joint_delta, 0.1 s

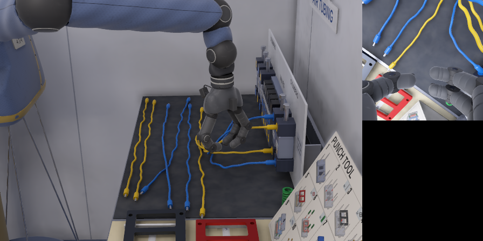R joints 118 49 -124 92 -77 15 93, 815 -453 152, 2 -2 -100, 79 61 0, 20, tips 0 -22 159, 15 20 160, -15 21 160. Torso joints 648. Base. Camera 774 -1792 821, -5 91 -40, 100 4 -3

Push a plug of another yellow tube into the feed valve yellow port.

R491517506508496488583500t500499500i500500500m500500500
